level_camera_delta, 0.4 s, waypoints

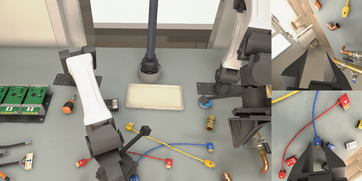R -13 723 342, 19 98 6, 78 -11 -62, 32. L 276 564 337, 6 65 -75, 67 53 52, 50. Camera 737, 0 74 68, 100 0 0

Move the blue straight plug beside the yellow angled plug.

R497501502501500500485 L500500500500500500501
